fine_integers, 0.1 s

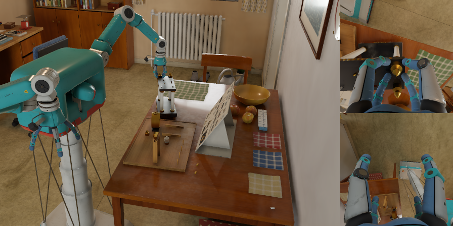R 360 -483 1209, -1 0 -100, -76 65 1, 126, tips 0 -73 123, 72 0 123, 0 72 123, -72 0 123. L 201 701 969, -1 0 -100, -95 32 1, 37, tips 0 25 123, 26 0 123, 0 -25 123, -25 0 123. Base. Camera 1064 -1227 1847, -33 81 -48, 92 39 2
35957,-48258,120896,13176,-28461,-74,12610,0,-7257,12321,7238,0,12328,0,7238,12328,-7238,0,12328,20108,70096,96897,18302,-25448,-29,3738,0,2534,12256,2579,0,12262,0,-2544,12300,-2537,0,12310,0,0,0

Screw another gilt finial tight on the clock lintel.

35964,-48252,120893,13172,-28455,-80,12610,0,-7253,12323,7235,0,12329,0,7235,12329,-7235,0,12329,20083,70076,96553,23485,-20764,-75,1570,0,1443,12256,1484,0,12262,0,-1350,12300,-1344,0,12310,2,6,0
